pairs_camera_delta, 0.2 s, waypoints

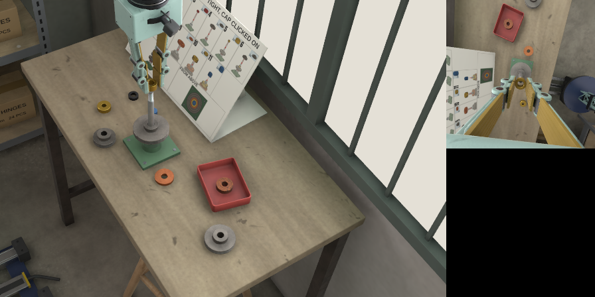R -166 -160 1555, -6 63 78, -82 42 -40, 27. Camera 1379, 7 -62 -78

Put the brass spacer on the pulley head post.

position x=-1 y=+4 z=+6 rotation rx=+0.7 ry=-1.7 rz=-0.8 grip=-27
